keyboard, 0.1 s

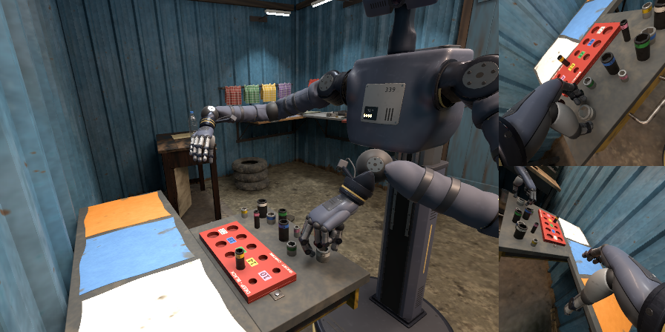R -171 255 948, -3 94 -34, -8 -34 -94, 96, tips 15 -12 123, 21 106 124, 4 106 125, -13 107 122, -28 104 102. L 153 374 539, 0 100 0, 99 0 16, 42, tips 15 -18 124, 24 -76 126, 6 -75 125, -10 -40 66, -22 -39 60. Base. Camera 1207, -2 29 96, 100 5 0

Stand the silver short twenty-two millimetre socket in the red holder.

L> f1
